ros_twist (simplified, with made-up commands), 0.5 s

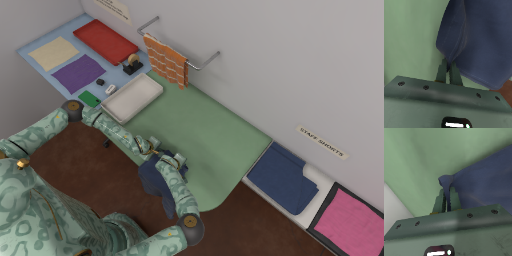R 560 -98 57, 43 6 -90, -90 -1 -43, 12. L 545 39 58, 44 -5 -90, -90 -2 -44, 9. Base. Camera 284 -417 1129, 38 34 -86, 66 -75 -1

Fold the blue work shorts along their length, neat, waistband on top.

right_twist: {linear: {x: 0.000, y: 0.000, z: 0.000}, angular: {x: 0.00, y: 0.00, z: 0.00}}
right_gripper: {position: 0.006}
left_twist: {linear: {x: 0.000, y: 0.000, z: 0.000}, angular: {x: 0.00, y: 0.00, z: 0.00}}
left_gripper: {position: 0.005}
cmd_vel: {linear: {x: 0.000, y: 0.000}, angular: {z: 0.000}}
